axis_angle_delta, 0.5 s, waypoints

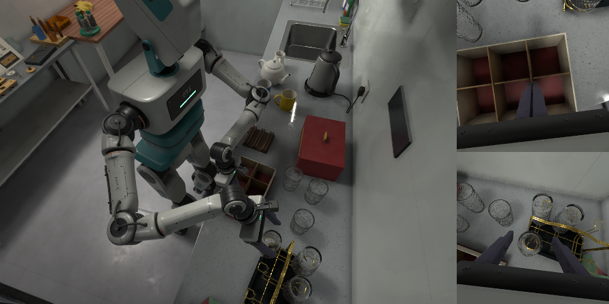R 617 -244 191, 51 14 -85, 25 -97 -1, 92. L 410 -100 59, 26 1 -96, 4 -100 0, 2. Base. Camera 611 -519 1000, -29 50 -81, 87 48 -1

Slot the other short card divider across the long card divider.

right position: -0.2 0.3 -1.3
left position: 0.0 0.1 -1.1; rotation: 0.10 0.95 -0.29 0.4; gripper: 0.0
